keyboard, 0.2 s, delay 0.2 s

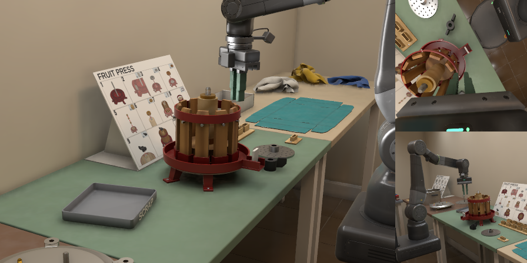R 108 301 1359, 1 100 0, 55 0 -83, 12. Base. Camera 542, 1 28 96, 100 -2 0

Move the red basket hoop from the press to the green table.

> a1 f3
